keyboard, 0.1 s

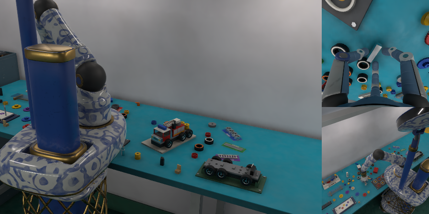R -474 730 1600, 0 100 0, -95 0 33, 37, tips 0 -27 147, 23 13 146, -23 13 147. Base. Camera 757, 1 39 92, 100 -2 0

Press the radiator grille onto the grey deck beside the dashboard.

> f2 x1
